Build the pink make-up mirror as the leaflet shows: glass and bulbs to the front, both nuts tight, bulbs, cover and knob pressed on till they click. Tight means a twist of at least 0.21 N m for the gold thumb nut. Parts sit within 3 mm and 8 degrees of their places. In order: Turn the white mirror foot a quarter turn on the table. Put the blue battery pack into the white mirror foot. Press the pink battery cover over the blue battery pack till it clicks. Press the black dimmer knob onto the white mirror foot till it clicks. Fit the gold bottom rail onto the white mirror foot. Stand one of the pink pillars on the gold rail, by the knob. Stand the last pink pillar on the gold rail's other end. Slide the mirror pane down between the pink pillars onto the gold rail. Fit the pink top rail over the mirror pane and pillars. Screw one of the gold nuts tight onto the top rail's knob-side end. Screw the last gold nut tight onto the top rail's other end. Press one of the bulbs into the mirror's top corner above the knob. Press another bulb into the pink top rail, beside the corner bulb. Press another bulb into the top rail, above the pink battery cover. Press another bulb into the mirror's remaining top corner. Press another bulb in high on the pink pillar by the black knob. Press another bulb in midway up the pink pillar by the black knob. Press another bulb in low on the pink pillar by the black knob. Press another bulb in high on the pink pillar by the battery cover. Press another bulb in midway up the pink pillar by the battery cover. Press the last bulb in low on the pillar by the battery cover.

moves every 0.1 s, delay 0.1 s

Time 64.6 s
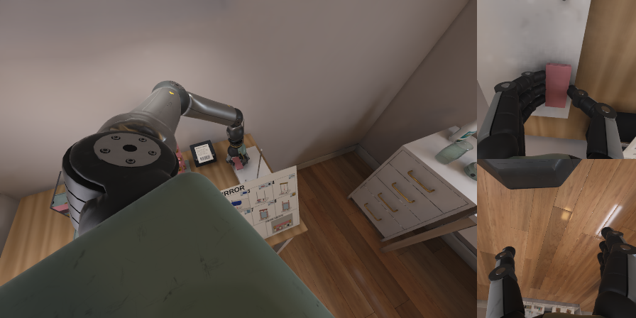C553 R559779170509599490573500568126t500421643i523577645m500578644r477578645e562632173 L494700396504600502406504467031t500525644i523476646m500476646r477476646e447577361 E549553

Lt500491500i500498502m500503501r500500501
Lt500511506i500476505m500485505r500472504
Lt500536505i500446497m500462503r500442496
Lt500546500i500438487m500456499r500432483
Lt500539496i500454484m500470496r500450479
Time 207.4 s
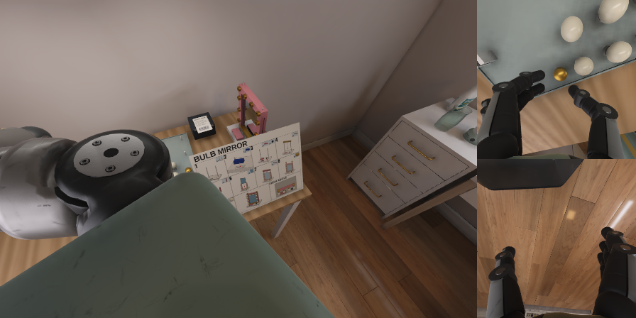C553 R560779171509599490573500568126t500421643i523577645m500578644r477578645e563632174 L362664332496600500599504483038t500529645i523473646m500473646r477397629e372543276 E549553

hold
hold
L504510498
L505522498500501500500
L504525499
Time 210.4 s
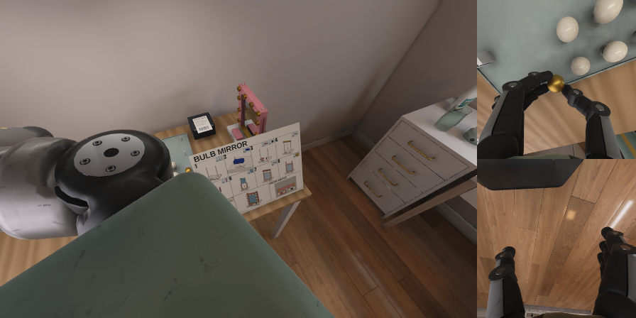C553 R560779171509599490573500568126t500421643i523577645m500578644r477578645e563632174 L363664332496600500598504482019t500517645i523485646m500481647r477411639e372543276 E549553

Lr500507504
L502497500500502500500
L507490506500507501500r500504502
L512482515500514501500e501490508
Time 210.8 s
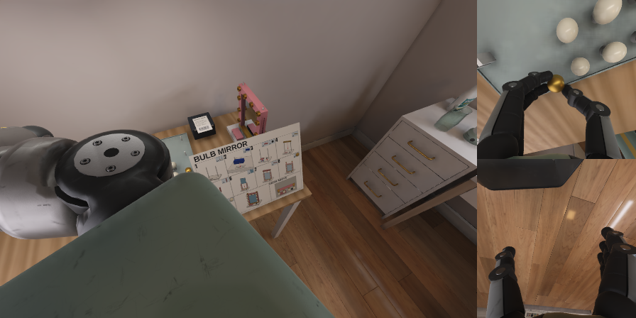C553 R560779171509599490573500568126t500421643i523577645m500578644r477578645e563632174 L363663333496600500598504481019t500517645i523485646m500481647r477418644e372542276 E549553

L518473526500522501500
L524466534500529500500r500502501
L530462538499533500500
L533462539500534501500
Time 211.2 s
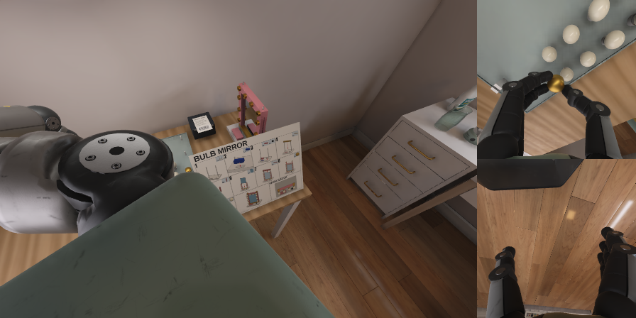C553 R560779171509599490573500568126t500421643i523577645m500578644r477578645e564631174 L371652343496600502587505452019t500517645i523485646m500481647r477420645e373535283 E549553

L536463539500534501500t500487495i500511496m500512496
L537464537500533500500t500485494i500512495m500513495r500501500e507486526
L540466535500532500500t500484493m500514495
L542467534500530500500
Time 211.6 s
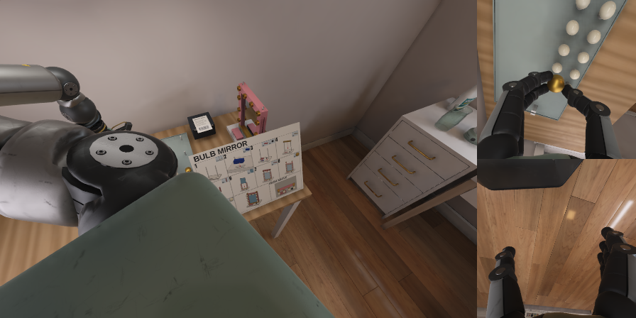C553 R560779171509599490573500568126t500421643i523577645m500578644r477578645e563632174 L386636359496600504552505415018t500517645i523486646m500481646r477422645e376526294 E549553

L546469533500529500500t500487494i500510496m500511496
L548471530500528500500t500485494i500511496m500513496
L550473528500526500500t500489496i500508497m500509497
L552474527501524500500
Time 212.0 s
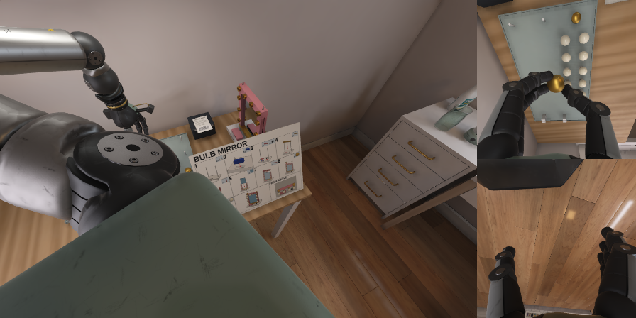C553 R559779171509599490573500568126t500421643i523577645m500578644r477578645e563632174 L408622375498600505505505400018t500517644i523486646m500481646r477422645e382521310 E549553

L554477524501522500500e520490534
L555480521500520500500t500489496e525486535
L558482519500518500500e527489536
L560483518501516500500e526497536
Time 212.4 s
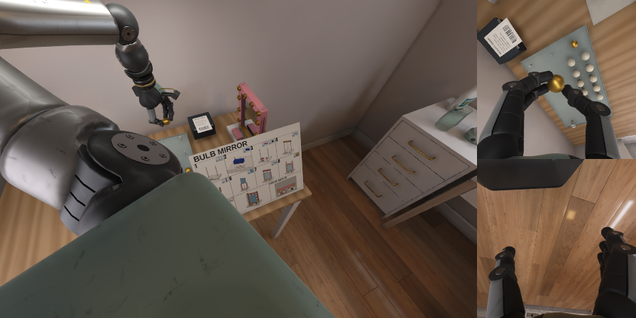C553 R559779171509599490573500568126t500421643i523577645m500578644r477578645e563631173 L428613384500600506476506403019t500517645i523485646m500481646r477422645e390518322 E549553

L558485516501514500500
L556487514500512499500
L548489510500509499500
L539491507500506500500
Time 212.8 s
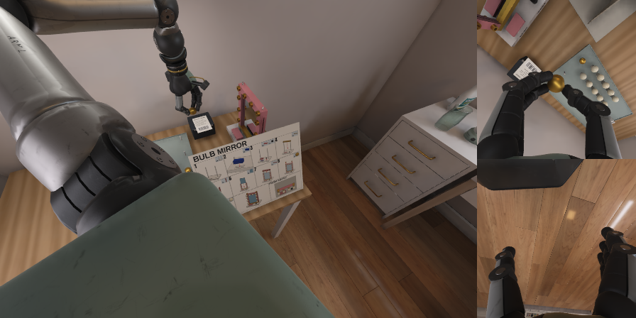C553 R559779171509599490573500568126t500421643i523577645m500578644r477578645e563631173 L453607391501600506456506411019t500517645i523485646m500481646r477422645e400521338 E549553

L533492505501505500500e521499518
L534492505501505499500e527477511
L539492505501505499500i500509497m500510497e535467510
L545492505500505499500t500487495i500510496m500512496
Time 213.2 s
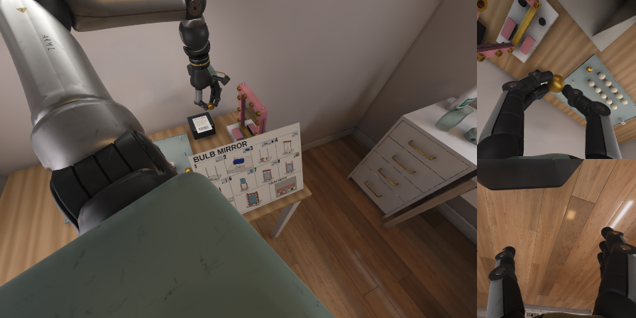C553 R559779170509599490573500568126t500421643i523577645m500578644r477578645e563631173 L469604394502600506448506415019t500517645i523485646m500481646r477422645e411521346 E549553

L551492506500505499500t500484493i500512495m500514495
L556493507501505499500
L560493506501505499500t500484494
L557493504500503499500
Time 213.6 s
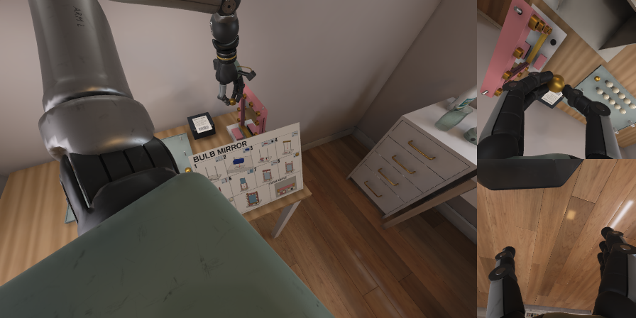C553 R559779170509599490573500568126t500421643i523577645m500578644r477578645e563632173 L491602397502600506442506419018t500517644i523486646m500481646r477422645e431509351 E549553

L548494502500502499500
L534496501
L519497500501501499500t500487495i500510497m500512496
L507498499t500488495i500509497m500511496
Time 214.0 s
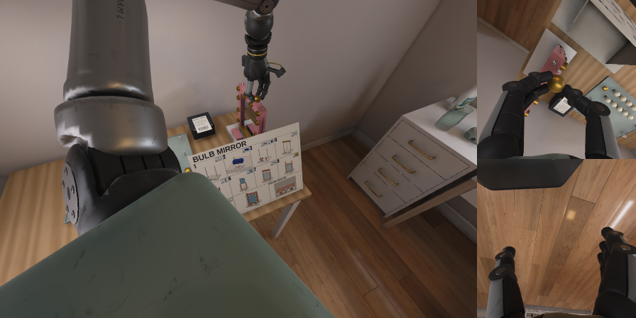C553 R559779170509599490573500568126t500421643i523577645m500578644r477578645e562631173 L511600398502600506439506421018t500517645i523486646m500481646r477422645e450505353 E549553

Lt500490496i500508497m500510497
hold
hold
hold
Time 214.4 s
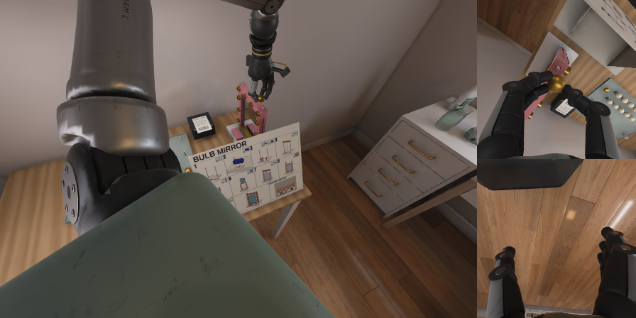C553 R559779170509599490573500568126t500421643i523577645m500578644r477578645e562632173 L514600398503600506439507421018t500518645i523485646m500481646r477422645e452505353 E549553

L499498499
L498498499
L497499499
hold
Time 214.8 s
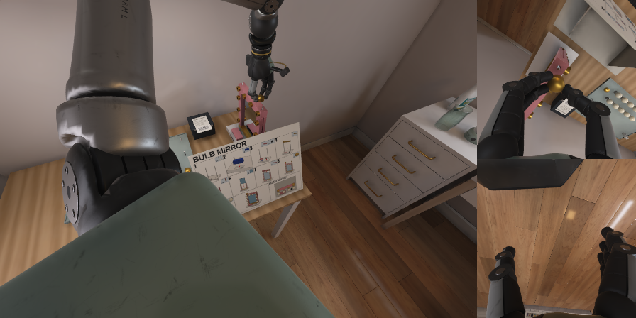C553 R559779170509599490573500568126t500421643i523577645m500578644r477578645e562632173 L513600399503600506439507421018t500518645i523485646m500481646r477422645e452505353 E549553

hold
hold
L505505495498500501500
L510510492497500501500
L509511493
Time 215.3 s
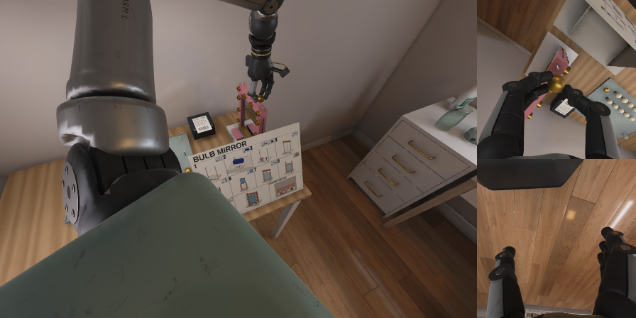C553 R559779170509599490573500568126t500421643i523577645m500578644r477578645e563632173 L515602397502600504439505421018t500518645i523485646m500481646r477422645e455506354 E549553

L504508496
L500506498500500500500
L499504499
L499502499
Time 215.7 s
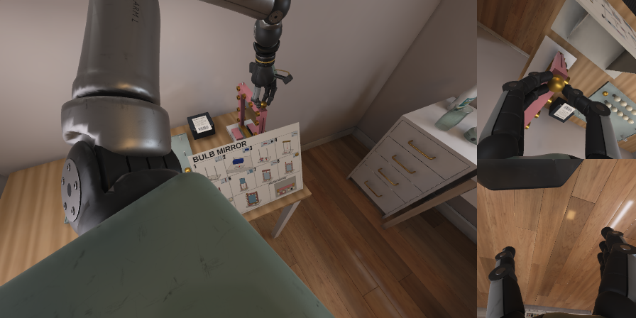C553 R559779170509599490573500568126t500421643i523577645m500578644r477578645e562632173 L516605396502600503439504421018t500518645i523485646m500481646r477422645e455507355 E549553

hold
hold
hold
L499502498
L500504498
